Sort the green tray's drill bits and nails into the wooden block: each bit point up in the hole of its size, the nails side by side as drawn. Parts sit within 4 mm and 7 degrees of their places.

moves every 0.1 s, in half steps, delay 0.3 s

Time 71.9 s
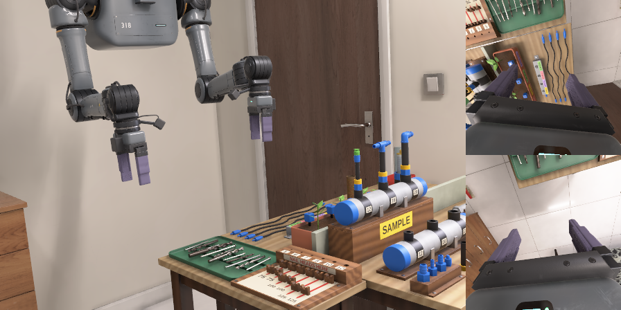C509 R431567583505600499561497421094e381517660 L517553643498600496471503596094e477513724

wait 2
L502504501497494498500
L505512504492486494500
L507518507484478491500
L507522510478470489500
L508520513473464486500
L508516516466458485500
L506508522461454486500e471510588
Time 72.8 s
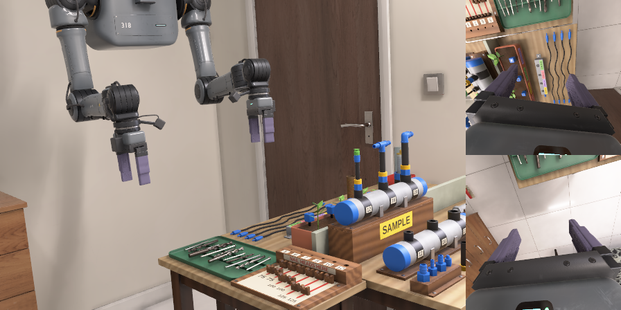C509 R431566583505600499561497421094e381517660 L518555644503599489461511592094e475515729

L501498526455454487500e473504599
L499482532451454489500e472496603
L491468536447454491500e468488603
L486454539445456494500e469482604
L483444544444460499500e472474600
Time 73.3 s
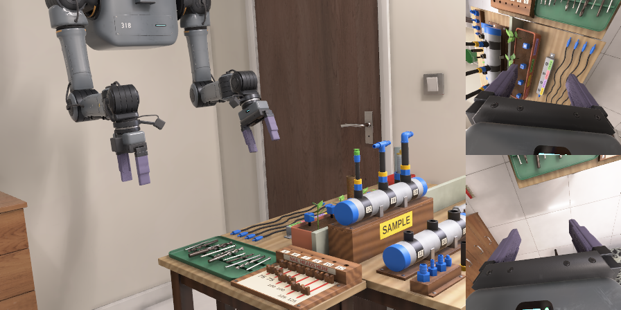C509 R431567583505600499561497421094e381517660 L520558649525589462433544560094e468518751

L482434546444466502500e474468594
L480430545447470501500e478464585
L478430544450474504500e480464575
L482434541456478506500e483466564
L486442537462482505500e488470551
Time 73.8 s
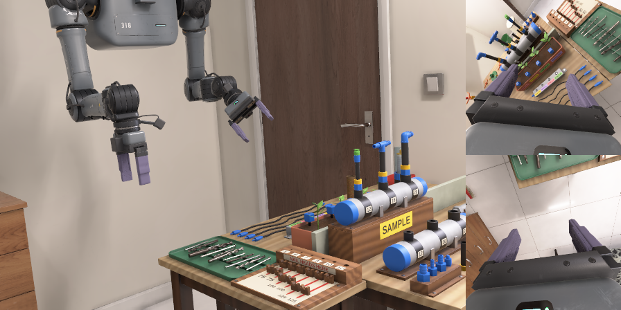C509 R431566583505600499561497421094e381517660 L516544661548561437422562501094e460512779

L489454529470488503500e492474539
L493468520482492501500e494482525
L497482510492496501500e499492512
hold
hold
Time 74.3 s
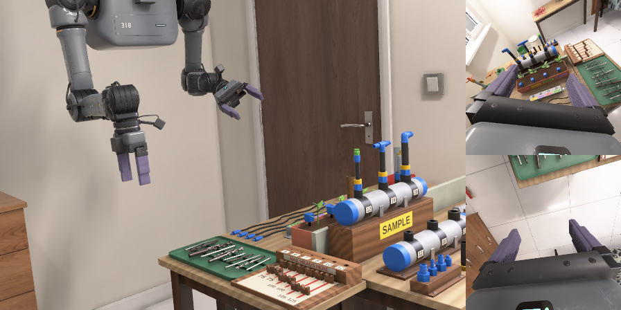C509 R431567583505600499561497421094e381517660 L511527671559537428423551463094e456503796

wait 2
R504498495497496500500
R507494487493490500500
R509488481488484499500
R513484475484476501500
R518480471482470501500
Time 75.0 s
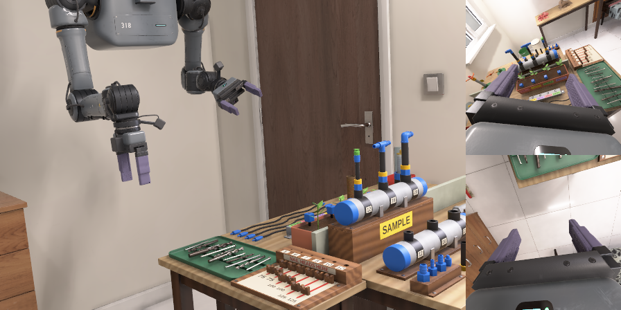C509 R431566583504600499562496421094e381517660 L510525673560535428423549460094e456502797

R522476466479464502500
R526472464475458504500
R530468462469452505500
R534464463467448508500e472494467
R538462468465442511500e473492466
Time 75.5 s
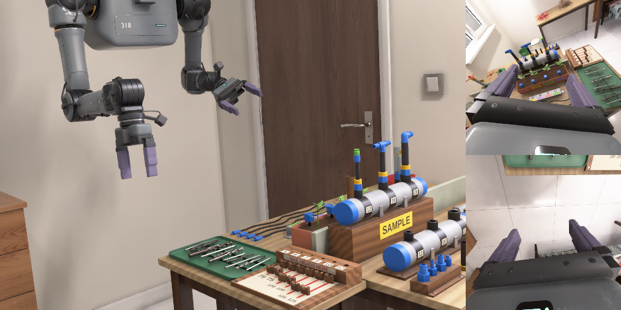C509 R435562576506599484579486440094e378517656 L510525673560535428423549460094e456502797

R541460471459436515500e469490465
R542460476459434519500e465488463
R545462483456430523500e465486460
R546464491454426526500e462482460
R543466502452426532500e459478461
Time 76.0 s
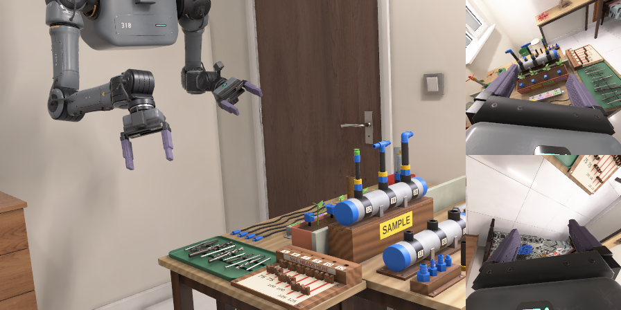C509 R445551566512590457599484495094e370515647 L510525673560535428423549460094e456502797

R539472511450424535500e458476459
R535478520450424538500e455474460
R528486530448424541500e453470459
R522494538447424543500e452466460
R510502547446426544500e451462462
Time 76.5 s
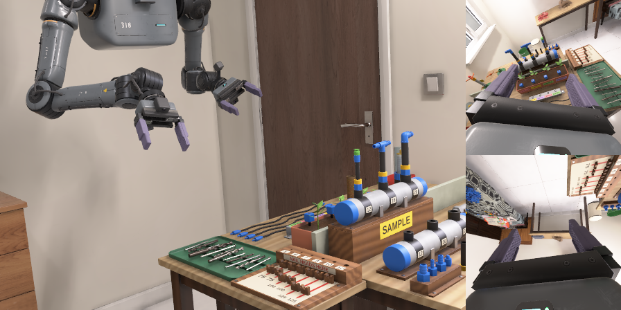C509 R457542565529570435577523560094e359509635 L510525673560535428423549460094e456502797

R498508553444428546500e451460465
R486516557443430545500e450456466
R475520558444434543500e452452468
R462524559444436543500e452450470
R452526559445438542500e453448473
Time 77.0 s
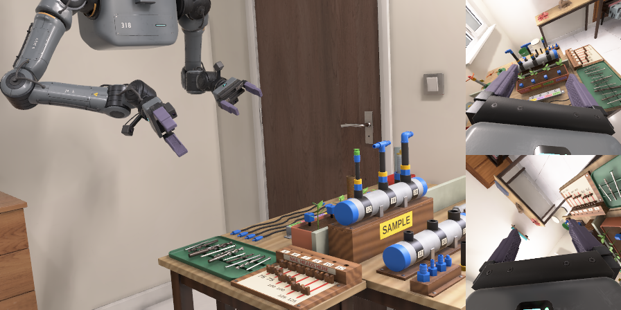C509 R462541577552552433505577564094e346499624 L510525673560535428423549460094e456502797

R441526558446442540500e453446476
R432524557447446538500e455444480
R424522554450448535500e457444484
R419518550452452532500e459444485
R417514546456454530500e461444489
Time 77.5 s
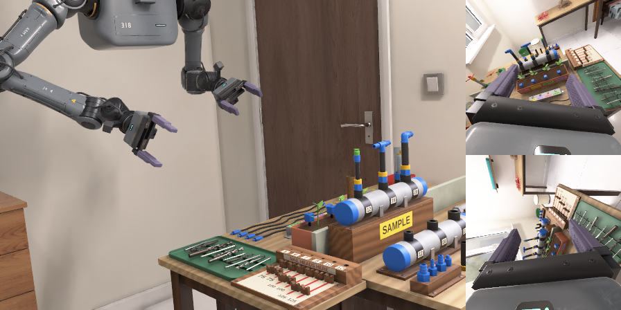C509 R450547593571544445448585501094e333485616 L510525673560535428423549460094e456502797

R417510543457458528500e466446493
R416506541460462525500e469448495
R419500537463466520500e471450499
R424496534467468518500e474454501
R429494530468472517500e477456501
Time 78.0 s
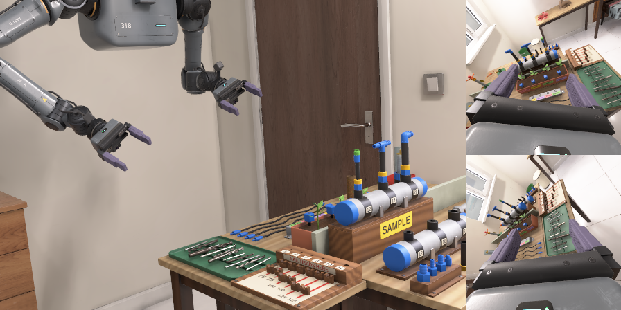C509 R427552607579546459439553441094e321470612 L510525673560535428423549460094e456502797

R437492526472476514500e480462503
R444492523476480512500e483466503
R450492521479482512500
R458490517481484509500
R465492514485488507500
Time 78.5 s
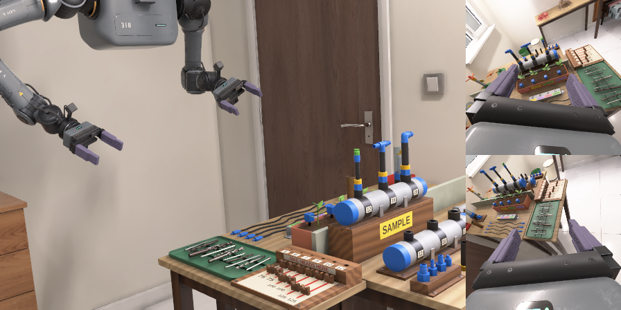C509 R406550616581548468454520414094e314457613 L510525673560535428423549460094e456502797

R475494511489492505500
R485494507493494503500
R490496503
hold
R500500500500500500500
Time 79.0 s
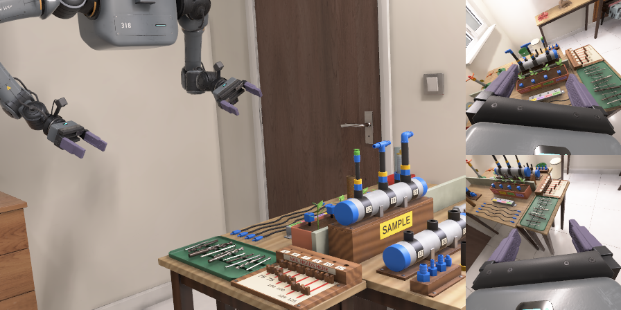C509 R395548620582550471465502406094e311450614 L510525673560535428423549460094e456502797

hold
hold
B500500501
B500497505
B501492513
B501486523
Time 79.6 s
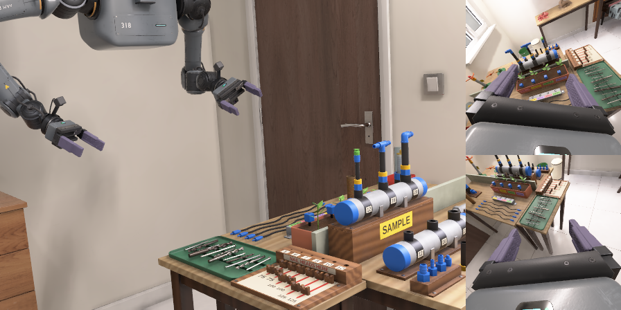C509 R394548621582550471466500406094e310449614 L510525673560535428423549460094e456502797

B501480533
B502475541
R498500499 B503471548
B504467555
B504463561
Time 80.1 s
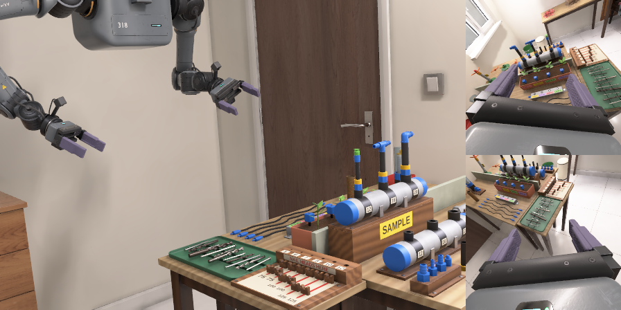C509 R397548615584550478474500403094e314449603 L509525676566535433427549453094e446502796

B504460567
B505457571
B506455575
B506453578
B506452579
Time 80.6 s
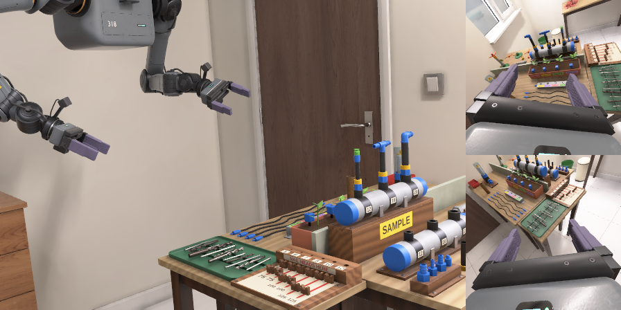C509 R408548598587550498497500400094e329449569 L502525684579535450439549438094e416502787

B506453579
B506453579
B506454577
B506456574
B505458570
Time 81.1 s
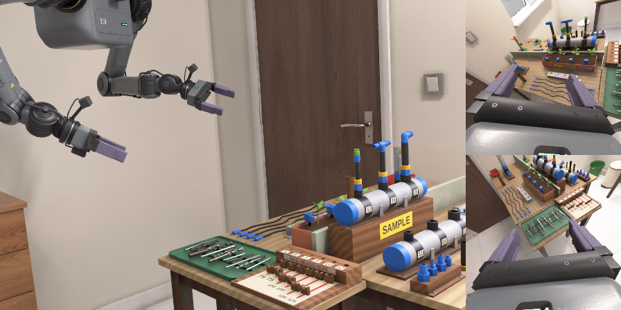C509 R428548581583550524528500404094e360449530 L492525691591535476461549422094e379502764

B504461566
B504464560
B504468553
B503472546
B502477538
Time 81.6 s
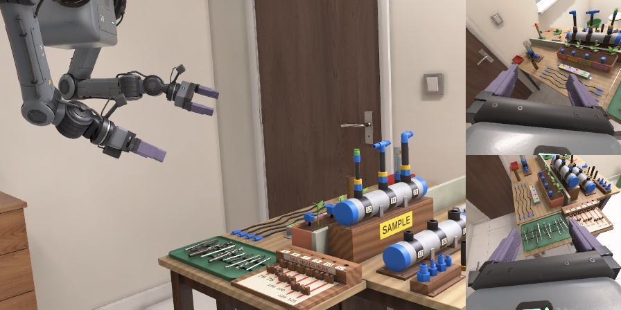C509 R450548571574550546553500415094e399449504 L481525695594535502483549415094e352502733

B501482529
B501488520
B500493512
hold
hold
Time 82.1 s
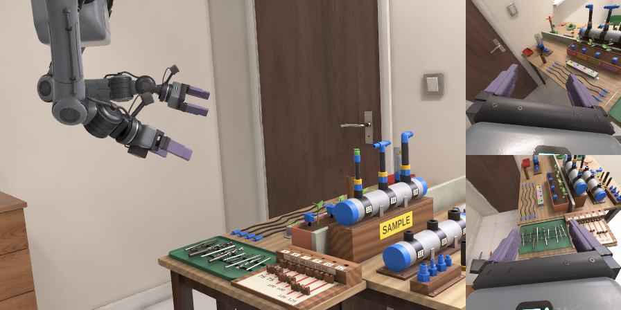C509 R463548569566550556565500424094e426449493 L475525695592535516497549413094e340502711

hold
hold
hold
R500502500 L500502500
R500506500e500508500 L500508500e500508500
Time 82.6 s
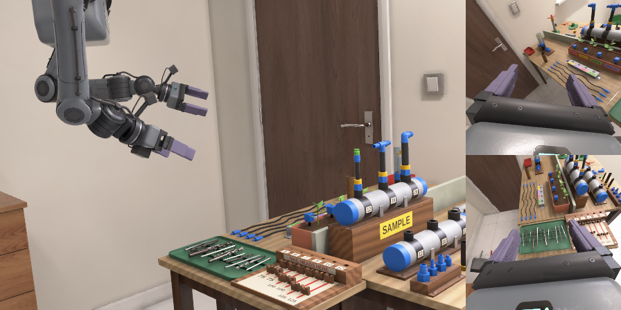C509 R464548569565550557566500425094e429449492 L475525696592535517498549413094e339502709

R500516500e500516500 L500516500e500518500
R500526500e500524500 L500524500e500526500
R500534500e500534500 L500532500e500534500
R500540500e500542500 L500542500e500540500
R500548500e500548502 L500550500e500542500
R500550500e502550502 L500550500e500540500
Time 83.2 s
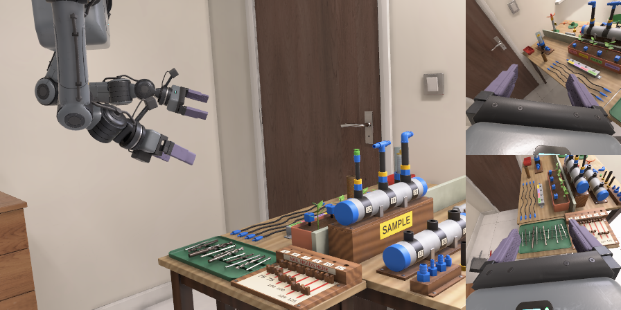C509 R464551569565550557566500425094e429453492 L475528695592535517498549413094e339505709

R500544500e502544500 L500542500e500540500
R500538500e500540500 L500538500e500540500
R500540500e498540500 L500540500e500540500
R500540500e500540500 L500542500e500540500
R500538500e500538500 L500540500e500540500
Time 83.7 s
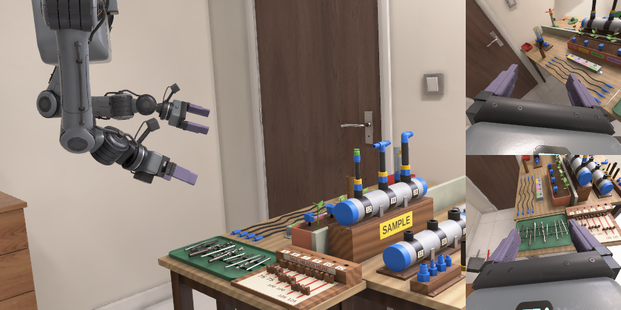C509 R464564569565550557566500425094e429465493 L475541695592535517498549413094e339516709

R502540500e500540500 L500540500e500540500
R500540500e500540500 L500538500e500540500
R498540502e500540500 L500540500e500540500
R500538500e500540500 L500538500e500540500
R500540500e500540500 L500540500e500540500
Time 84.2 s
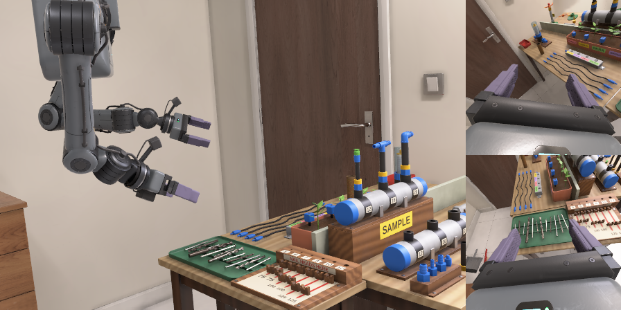C509 R464575569565550557566500425094e429476493 L475553695592535517498549413094e339528709

R500538500e500538500 L500538500e500540500
R500540500e500540500 L500540500e500540500
R500540500e500540500 L500540500e500540500
R500540500e500540500 L500540500e500540500
R500540500e500540500 L500540500e500540500
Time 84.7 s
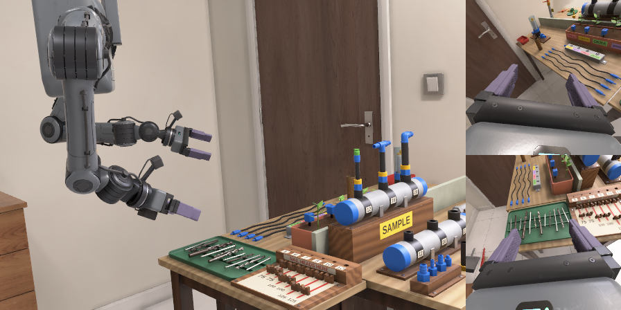C509 R464586569565550557566500425094e429487493 L475564695592535517498549413094e339539709

R500538500e500538500 L500538500e500540500
R500540500e500540500 L500540500e500540500
R500540500e500540500 L500540500e500540500
R500540500e500540500 L500538500e500540500
R500536500e498536500 L500536500e500540500
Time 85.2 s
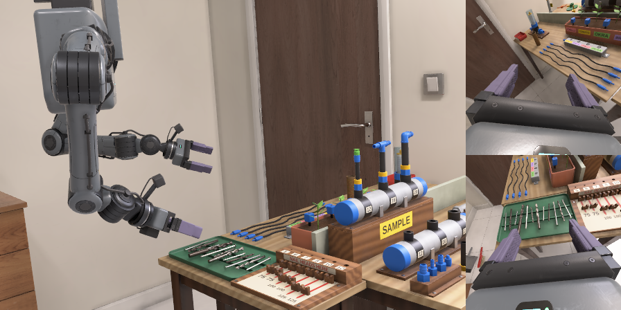C509 R464597569565550557566500425094e429499493 L475575695592535517498549413094e339550709

R500530500e498530498 L500530500e500540500
R500520500e498522498 L500522500e500532500
R500512500 L500512500e500516500
hold
hold
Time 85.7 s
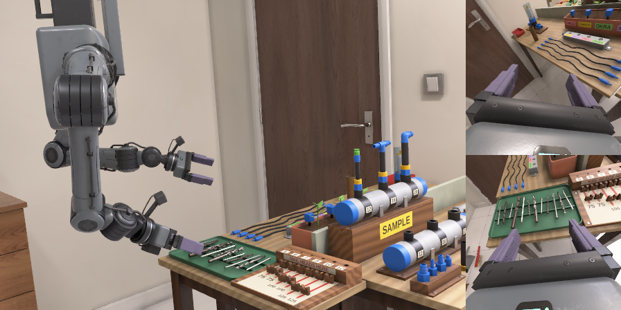C509 R464608569565550557566500425094e429509493 L475585695592535517498549413094e339561709

hold
hold
R502498504495500505460
R503494512491502511460
R503494523485502520460
R502496532479502528500
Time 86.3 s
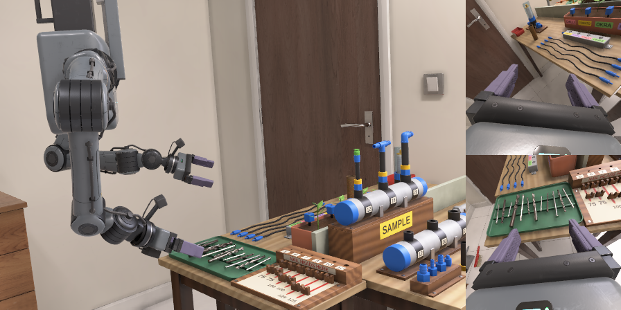C509 R464609569565550557566500425094e429511492 L475586695592535517498549413094e339563709

R502496534476502531500
R502498534476500531460
R502498534476500531460
R500498534476502531466
R500500530479502528500
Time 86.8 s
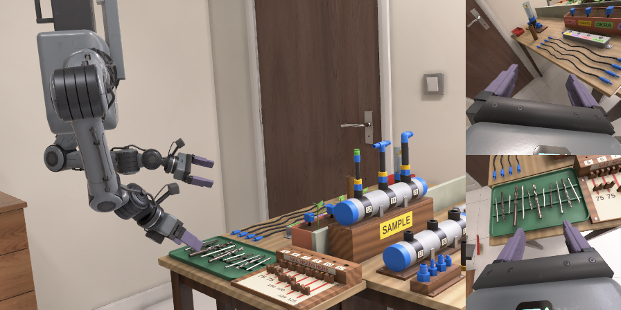C509 R464608575554570546564501423066e429504491 L475586695592535517498549413094e339563709

R501502526483500524500
R501502526483500522500
R501504526483502522500
R503506527483502522500e596552558
R505508527479502526500e621548579
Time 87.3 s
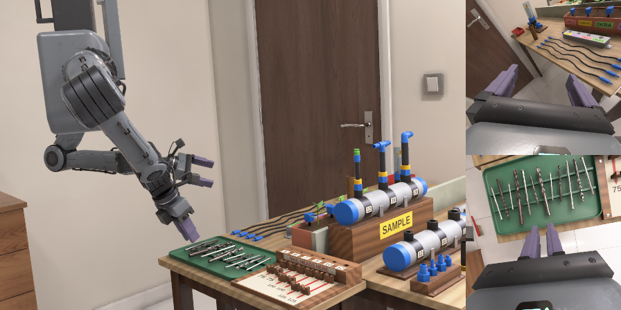C509 R465607584533590530563503422017e436508494 L475586696592535517498549413094e339563709

R508510531476502529500e629540602
R508512537474502531500e625528618
R507514539474502533500e612508622
R505514539474502535500e596492622
R507514541474502533500e582482623
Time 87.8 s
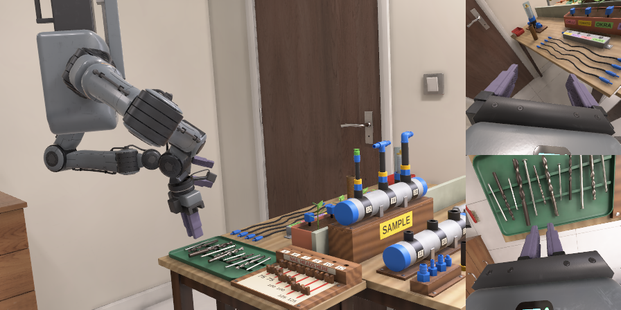C509 R466608592513598513561502421017e462521511 L475586695592535517498549413094e339563709

R507514541474502531500e568476621
R509514539476502529500e549482611
R510516533483502522500e531488590
R510520521491500511500e519488561
R509520509e510490533
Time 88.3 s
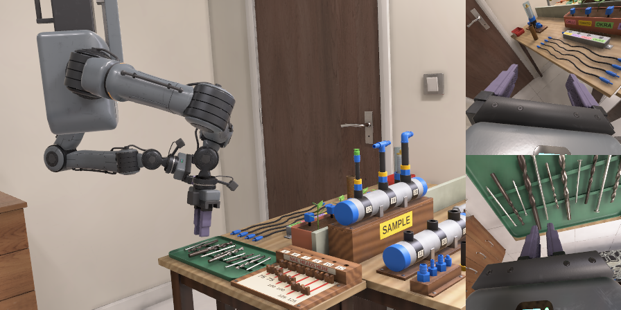C509 R469612603483598488559501419017e487518544 L475586695592535517498549413094e339563709

R503512504500500502500e505492513
Re500500500
R500500500
hold
R502502500
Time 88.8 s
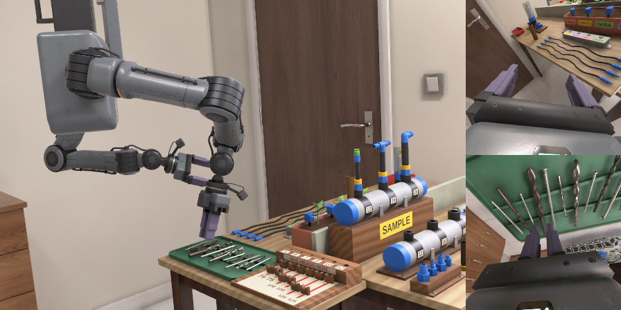C509 R471616609472594480558500419017e492515560 L475586695592535517498549413094e339563709

R503510504e503496510
R505522507e504496519
R507536507e503502525
R505540505
R504530502
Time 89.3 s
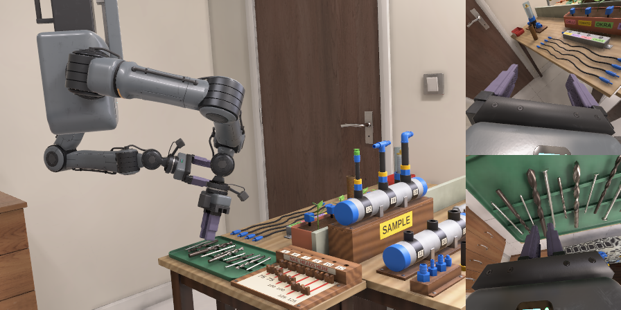C509 R472617609472594480558500419017e492516560 L475586695592535517498549413094e339563709

R502520500
R500510498
R500504500
hold
R500500500500500500483
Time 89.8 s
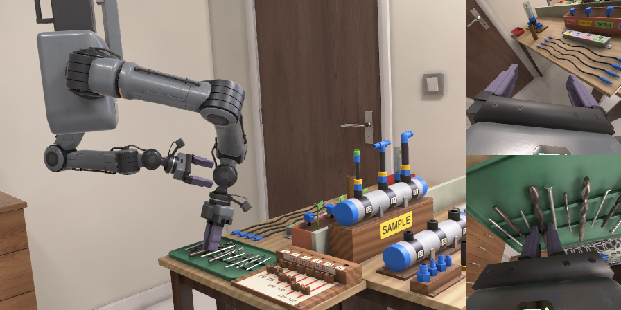C509 R473626610472594480558500419017e492518565 L475586695592535517498549413094e339563709

hold
hold
hold
hold
hold
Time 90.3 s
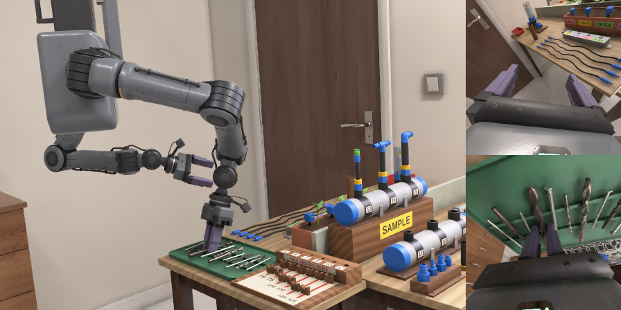C509 R473626610472594480558500419015e492518565 L475586695592535517498549413094e339563709

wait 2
R500486500
R504470497502500498500
R522460481507500489500
R545458461514500482500
R569464442524498471500
R589468428529498463500
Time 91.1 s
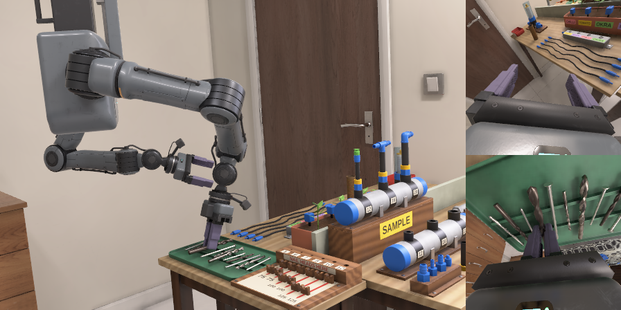C509 R473623610473594481558500419011e492516563 L475586696592535517498549413094e339563709

R596468421531498459500
R598470419533498458500
R598470421535498456500
R600468423533498456500e387482386
R604468424533498458500
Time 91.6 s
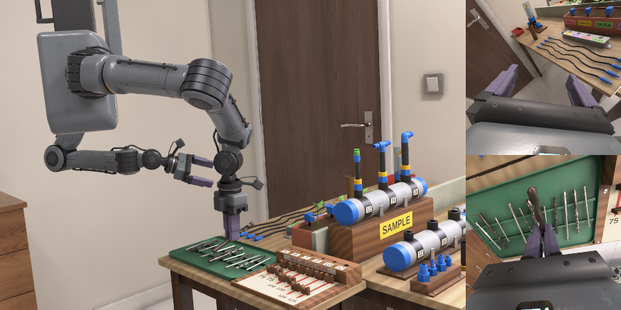C509 R493613594501600503559501420011e483505530 L475586695592535517498549413094e339563709

R608468426533498456500
R608470426534498456500
R608470426534498456500
R611470427534498456500
R609470428534496456500
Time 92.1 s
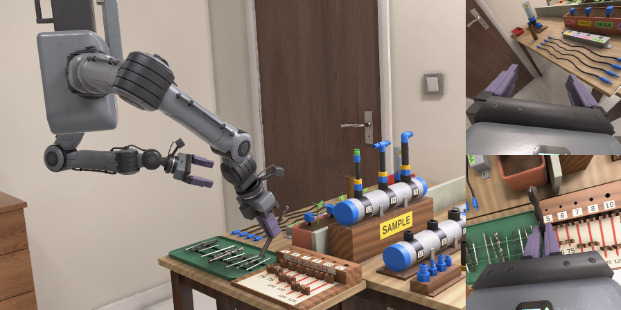C509 R522604573540585533562502421011e455502501 L475586695592535517498549413094e339563709

R601470433531496457500
R588476442529498463500
R559496461519498474500
R532516482512498485500
R513524495
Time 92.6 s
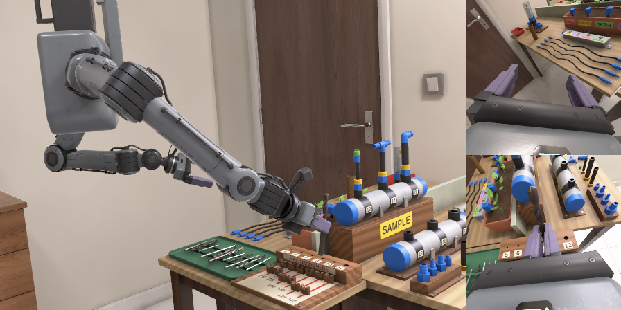C509 R551596553567549556564501423011e452507501 L475586695592535517498549413094e339563709

R504520500
R502514500
R500512502
R500506502
hold
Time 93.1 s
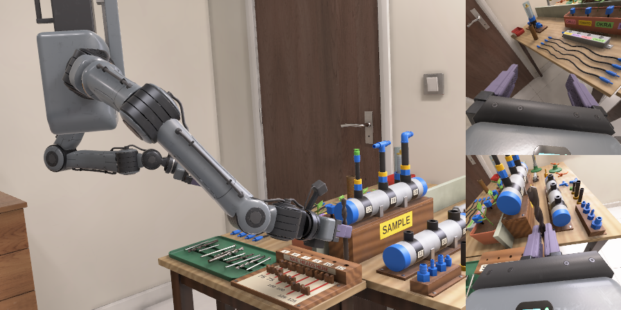C509 R560598547571534561565500424011e458518507 L475586696592535517498549413094e339563709

hold
hold
R500502500500500498500
R500506500
R500508500
R500508500
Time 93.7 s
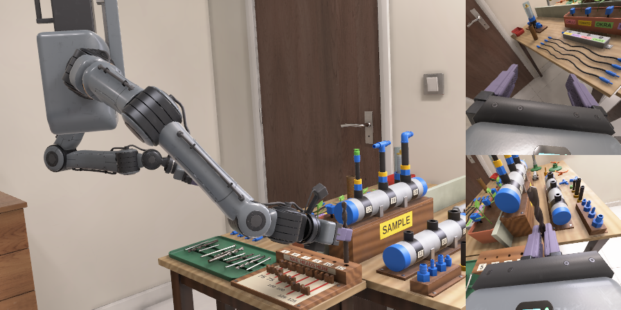C509 R560600547571534561565500424011e459519508 L475586695592535517498549413094e339563709

R500510500
R500510500
R500500500
hold
hold
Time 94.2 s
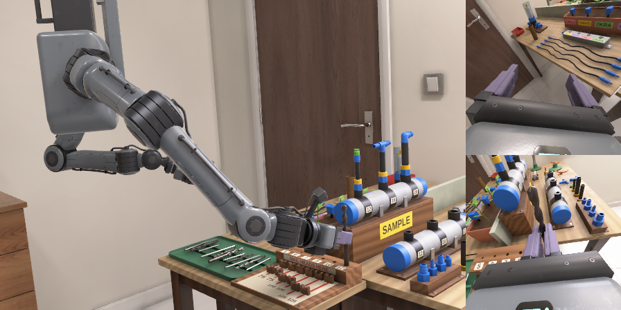C509 R560602547572533561565500424011e459521509 L475586695592535517498549413094e339563709

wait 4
R500500500
R500502500
R500504500
R500506500
R500506500
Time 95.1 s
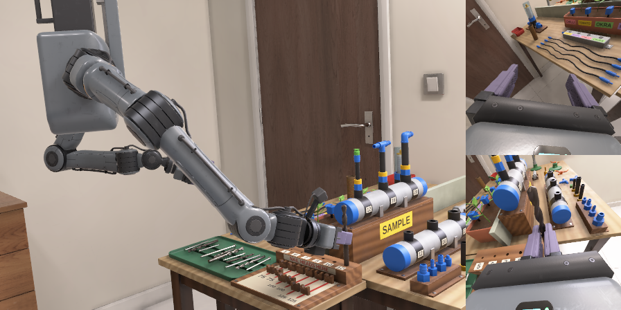C509 R560602547572534561565500424011e459521509 L475586695592535517498549413094e339563709

R500504500
R500506500
R500510500
R500510500
R500510500
